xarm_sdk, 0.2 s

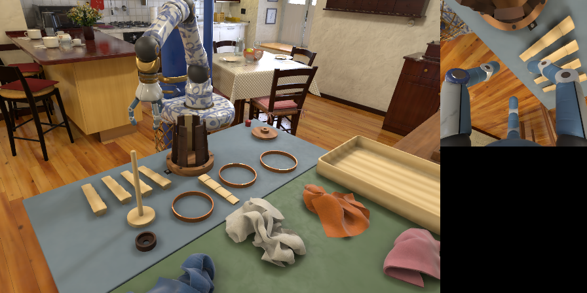R 328 -415 179, -3 -2 -100, 38 -93 0, 66, tips 0 -32 147, 28 16 147, -50 29 147. Base. Camera 1162 -840 598, -65 59 -49, 66 75 4
arm.set_servo_cartesian([327.7, -415.2, 179.5, 179.8, 1.7, 22.3])
arm.set_gripper_position(393)
arm.move_thumb(0.0, -32.1, 146.6)
arm.move_index(28.2, 16.1, 146.8)
arm.move_middle(-50.4, 28.8, 146.7)
base.move(0.0, 0.0, 0.0)

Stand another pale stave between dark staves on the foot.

arm.set_servo_cartesian([337.0, -437.7, 139.8, 179.0, 1.9, 1.7])
arm.set_gripper_position(392)
arm.move_thumb(0.0, -32.2, 146.7)
arm.move_index(28.2, 15.9, 146.8)
arm.move_middle(-50.3, 29.4, 146.4)
base.move(0.0, 0.1, 0.0)
